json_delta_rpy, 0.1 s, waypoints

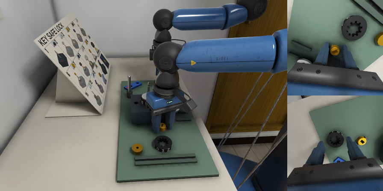R 453 -198 53, 0 0 -100, 5 100 0, 59. L 483 72 24, 0 0 -100, 94 34 0, 34. Base. Camera 576 501 426, -7 -83 -55, -100 7 1

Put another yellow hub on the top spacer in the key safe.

{"right": {"position": {"x": 0.3, "y": 0.9, "z": 0.9}, "rotation": {"roll": 0.1, "pitch": 0.0, "yaw": 0.3}}, "left": {"position": {"x": 0.1, "y": -0.1, "z": 0.4}, "rotation": {"roll": 0.0, "pitch": -0.1, "yaw": -0.5}, "grip": 0.10}, "base": {"forward": 0.2, "left": -0.3, "turn_left": 0.0}}
